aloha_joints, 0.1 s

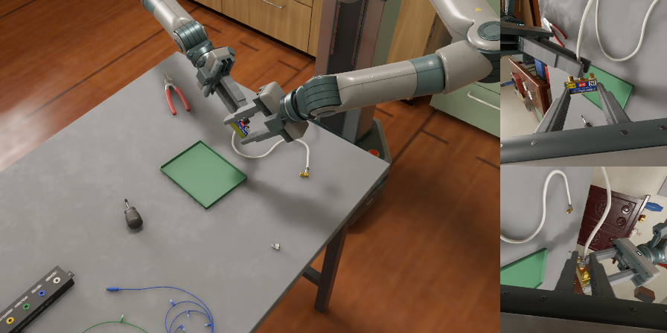R joints 66 23 -81 99 -99 22 -115, 623 176 135, 19 93 -33, -13 35 93, 22. L joints 93 56 -105 99 123 -38 43, 669 196 139, 25 -70 -67, -22 63 -74, 54. Torso joints 666. Camera 1288 821 1020, -48 -45 -76, -69 72 0
[1.623, 0.972, -1.825, 1.728, 2.144, -0.667, 0.759, 0.42, 1.147, 0.403, -1.407, 1.721, -1.726, 0.387, -2.014, 0.17, 0.666]

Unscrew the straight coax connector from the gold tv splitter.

[1.396, 1.038, -1.631, 1.709, 2.382, -0.590, 0.447, 0.34, 0.962, 0.387, -1.247, 1.660, -1.337, 0.336, -2.443, 0.17, 0.666]
